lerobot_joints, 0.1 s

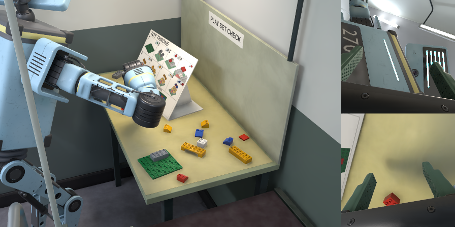R joints 76 66 -66 131 -117 85 129, 399 -283 75, 19 2 -98, -90 -39 -18, 76. L joints -2 15 -2 133 135 -74 -134, 233 109 240, -4 -82 57, 63 42 65, 110. Torso joints 435. Base. Camera -590 -1353 987, 62 57 -54, 67 -74 0
{"right_j1.pos": 75.6, "right_j2.pos": 66.1, "right_j3.pos": -65.7, "right_j4.pos": 131.4, "right_j5.pos": -117.1, "right_j6.pos": 85.0, "right_j7.pos": 128.8, "right_grip.pos": 69, "left_j1.pos": -2.1, "left_j2.pos": 15.1, "left_j3.pos": -2.3, "left_j4.pos": 132.9, "left_j5.pos": 135.3, "left_j6.pos": -73.5, "left_j7.pos": -134.5, "left_grip.pos": 100, "t1.pos": 435.0, "forward.pos": 0.0, "left.pos": 0.0, "turn_left.pos": 0.0}

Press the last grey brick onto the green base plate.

{"right_j1.pos": 78.0, "right_j2.pos": 55.9, "right_j3.pos": -67.0, "right_j4.pos": 127.9, "right_j5.pos": -120.8, "right_j6.pos": 88.8, "right_j7.pos": 124.6, "right_grip.pos": 69, "left_j1.pos": -2.1, "left_j2.pos": 15.1, "left_j3.pos": -2.2, "left_j4.pos": 132.9, "left_j5.pos": 135.4, "left_j6.pos": -73.6, "left_j7.pos": -134.5, "left_grip.pos": 100, "t1.pos": 435.0, "forward.pos": 0.0, "left.pos": 0.0, "turn_left.pos": 0.0}
